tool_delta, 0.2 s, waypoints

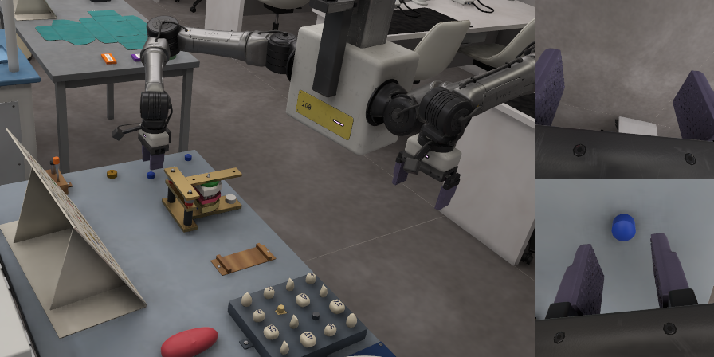R -219 893 1497, 0 100 -1, -54 1 84, 42. L 387 602 1014, 0 100 0, -68 0 74, 94. Base. Camera 948, 7 52 85, 99 -13 0

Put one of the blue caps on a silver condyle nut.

R503500517 L500500500 B500500500
